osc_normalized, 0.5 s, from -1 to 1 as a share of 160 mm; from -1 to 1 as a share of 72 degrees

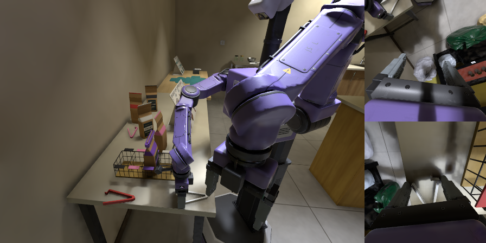R 465 149 837, 0 0 -100, -23 -97 0, 78. L 440 420 1137, 0 0 -100, -51 86 0, 94. Base. Camera 610 603 1440, -27 -84 -47, -96 29 2

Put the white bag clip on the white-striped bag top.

[0.000, 0.001, -0.008, 0.000, 0.000, 0.000, 0.19, 0.000, 0.000, 0.000, 0.000, 0.000, 0.000, -1.00, 0.000, 0.000, 0.000]
